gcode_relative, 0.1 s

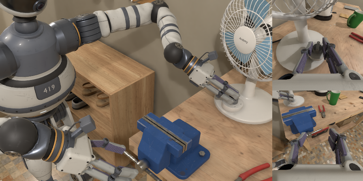R 543 -67 1015, 39 73 -57, 89 -47 0, 70. L 529 414 945, 84 32 -44, 40 -91 11, 29. Camera 879 -339 1532, -59 55 -60, 68 73 0

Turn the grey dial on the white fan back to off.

T2 G91 G1 X-0.5 Y0.0 Z0.1 A0.0 B0.0 C0.5 S25.1
